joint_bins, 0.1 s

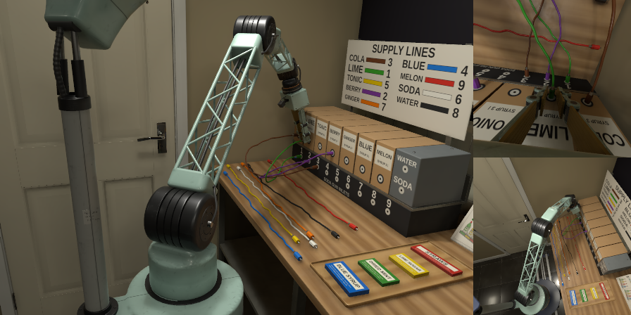R joints 41 45 68 -18 55 58, 743 -732 169, 0 -34 -94, 100 0 0, 25. Torso joints 24. Base. Camera -791 156 638, 89 -32 -32, -33 -94 2

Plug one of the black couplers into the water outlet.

127 125 130 128 130 130 36 128 128 128 128
